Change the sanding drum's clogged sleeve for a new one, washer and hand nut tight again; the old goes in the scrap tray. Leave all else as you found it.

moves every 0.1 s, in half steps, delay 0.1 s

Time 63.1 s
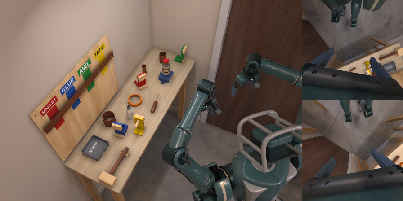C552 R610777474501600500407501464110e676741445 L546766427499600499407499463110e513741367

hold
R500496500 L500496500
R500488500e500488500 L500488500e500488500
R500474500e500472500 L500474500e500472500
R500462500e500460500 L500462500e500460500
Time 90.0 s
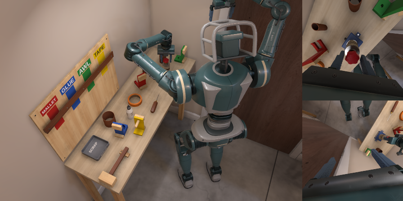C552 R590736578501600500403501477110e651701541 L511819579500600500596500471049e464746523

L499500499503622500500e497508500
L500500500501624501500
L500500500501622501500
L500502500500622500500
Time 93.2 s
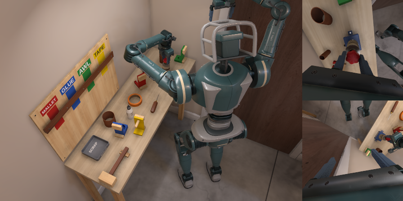C552 R590736578501600500403501477110e651701541 L510819579499600500575501433038e463746523

L501500501498376496500
L501500501498378496500e506490503
L501500501498378496500
L501500501498376496500
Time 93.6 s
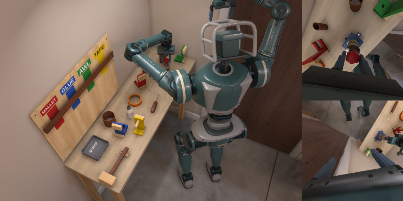C552 R590736578501600500403501477110e651701541 L510819579499600500599501516038e465744523

L501500501500376497500
L501500501500378497500e504484498
L501500501500378497500
L501500501500376497500
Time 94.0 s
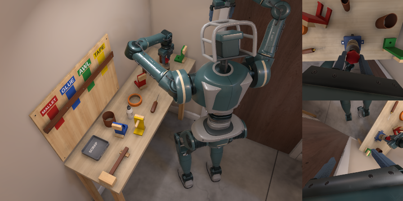C552 R590736578501600500403501477110e651700541 L510819579499600499550501587038e466741523

L501500501501376499500
L501500501501378499500e510478498
L501500501501386499500
L501500501501426499500
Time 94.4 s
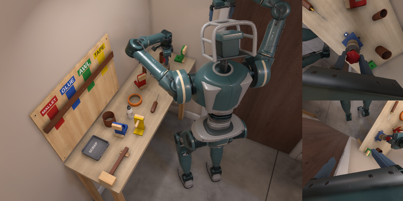C552 R590737578501600500403501477110e651701541 L510819579500600500464500593038e468737523

L501500501501472499500
hold
hold
L501500501501550499510
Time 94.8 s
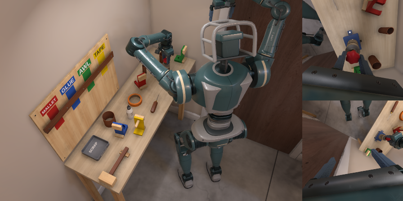C552 R590736578501600500403501477110e651701541 L510819579500600500444500583038e468736523

L501500501501598499500
L499500499501622501500
L499500499501622501500
L500500500501622501500e493512499
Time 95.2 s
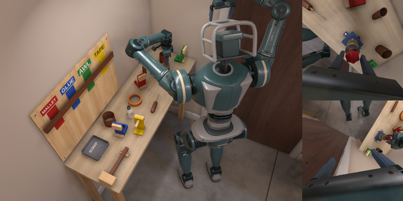C552 R590736578501600500403501477110e651701541 L510819579500600500509500600048e466741523

L500500500503624500500
L500500500501624501500
L499500499501622501500
L500502500500622500500e496510499
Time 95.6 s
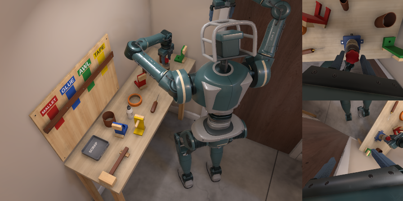C552 R590736578501600500403501477110e651701541 L510819579500600500583500556048e464744523

L500500500500624500500
L500500500501624501500
L500500500501622501500
L500500500501622501500e497508500
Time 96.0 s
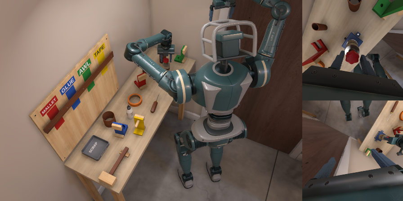C552 R590736578501600500403501477110e651701541 L510819579500600500596500471048e463746523

L499500501500622500500
L500500500500624500500
L500500500503624500500e497506497
L500500500503622500500
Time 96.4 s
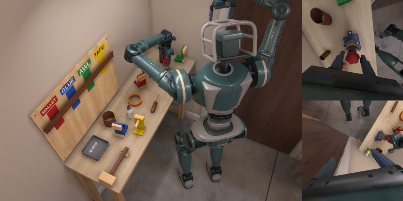C552 R590736578501600500403501477110e651701541 L511819579500600500537500407048e463748523

L500500500501622501500
L500500500500622500500
L500500500500624500500e497508500
L500500500501624501500
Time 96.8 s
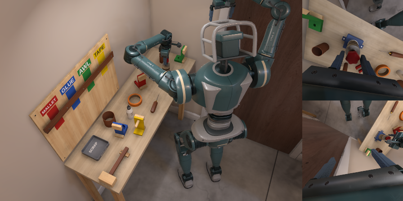C552 R590736578501600500403501477110e651701541 L510819579500600500452500412048e462750523

L500500500501614501500
L500502500500574500500
L500500500500528500500
hold
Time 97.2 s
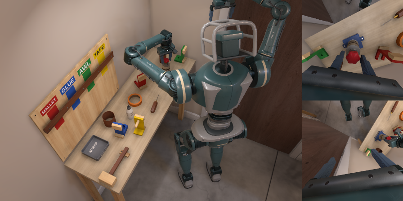C552 R590737578501600500403501477110e651701541 L510819579500600500408500461048e462752523

hold
L500500500500450500480e501490499
L499500501500402500500
L500500500499380499500
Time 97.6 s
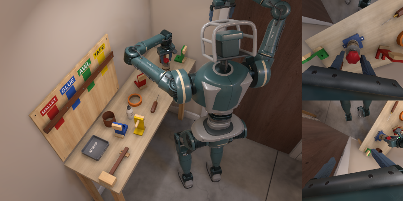C552 R590737578501600500403501477110e651701541 L510819579500600500420500440044e462750523

L500500500499378499500
L503500500499376499500e504488501
L503500500499376499500
L503500500499378499500
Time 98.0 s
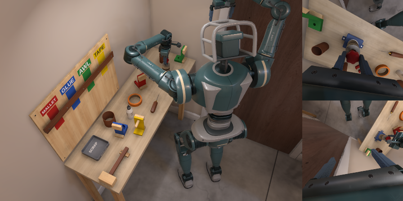C552 R590736578501600500403501477110e651701541 L510819579500600500495500400039e463748523

L503500500499378499500
L501500501499378499500e504486501
L501500501498376496500
L501500501498376496500
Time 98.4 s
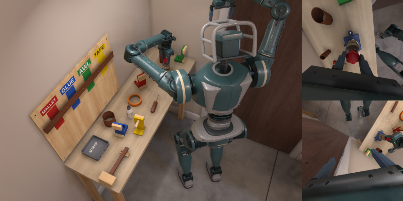C552 R590736578501600500403501477110e651700541 L510819579499600501574501433039e463746523

L501500501498376496500
L501500501498378496500e506486500
L501500501498378496500
L501500501498378496500
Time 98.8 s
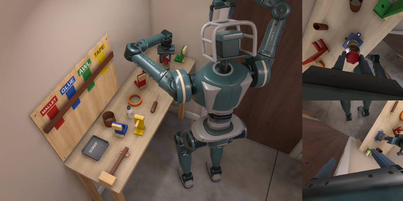C552 R590737578501600500403501477110e651701541 L510819579499600500599501516039e465743523

L501500501498376496500
L501498501500376497500
L501498501500376497500e504484498
L501498501500378500500
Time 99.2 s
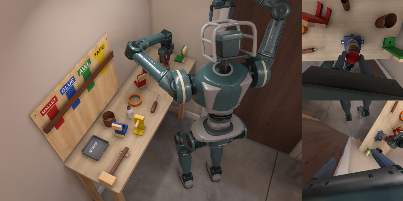C552 R590736578501600500403501477110e651701541 L510819579500600500550500587038e465741523

L501496501500378500500
L501496501500378500500e510478498
L500496500499384499500
L500498500499426499500
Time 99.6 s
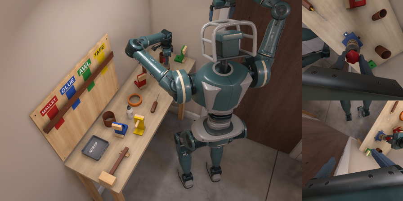C552 R590737578501600500403501477110e651701541 L510818579500600500464500593039e467737523

hold
L500500500500496500500
hold
hold
L500498500
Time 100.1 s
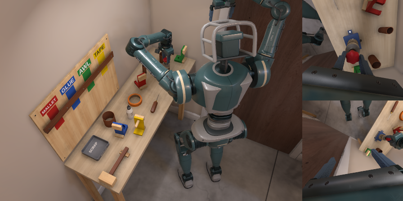C552 R590736578501600500403501477110e651701541 L510818579500600500444500583038e468737523

L500492500
L500482500
L501470499500502500500
L511458502500516500500
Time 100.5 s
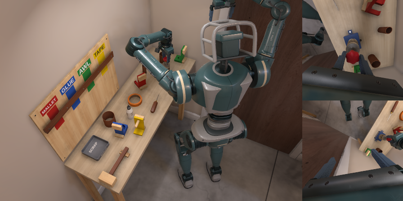C552 R590736578501600500403501477110e651701541 L510815579500600500445500583038e467735522

L527454509500532500500
L546468515500550500500
L562482521501564501500
L566494523501570501500
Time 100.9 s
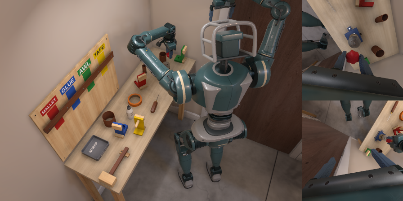C552 R590736578501600500403501477110e651701541 L519808582500600500476500597038e472734526

L565500521500570500500
L562504521501570499500
L559512522501568499500e541510535
L552534518500558500500e538520535
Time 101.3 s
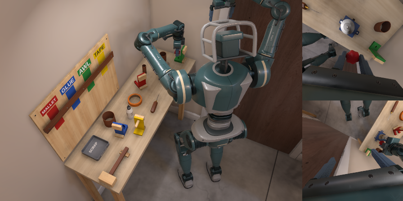C552 R590736578501600500403501477110e651701541 L532808586500600500526500597038e481736534

L542558514500544500500
L524586509501526499500
L509604505
L501612501
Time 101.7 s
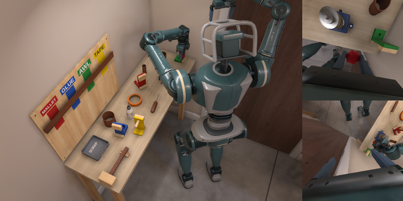C552 R590736578501600500403501477110e651701541 L538825588500600500546500589038e486745541

L500612500
L500608500
L499600501
L500582500
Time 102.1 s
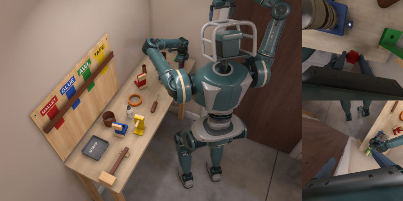C552 R590736578501600500403501477110e651701541 L538848588500600500546500589038e488758544

L500558500
L500536500
L500522500
L499510501
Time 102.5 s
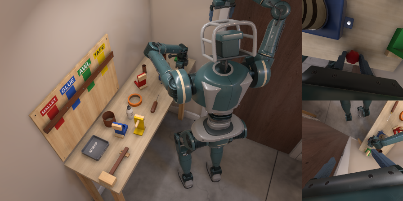C552 R590736578501600500403501477110e651701541 L538857588500600500546500589038e490764545

hold
hold
L500500500500500500511
hold
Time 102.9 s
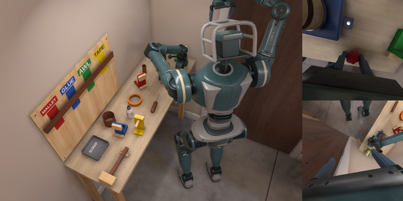C552 R590736578501600500403501477110e651701541 L538858588500600500546500589044e490764545

hold
hold
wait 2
L501478499
L501452499e497460497
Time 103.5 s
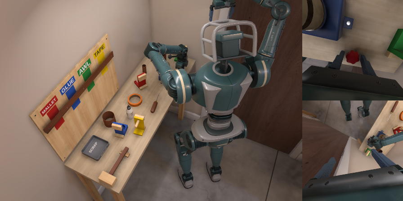C552 R590737579501600500403501477110e651701541 L538856588500600500546500589049e490763545

L500420500e493444493
L499402499e485440486
L499392499e485440484
L499390499e486444482
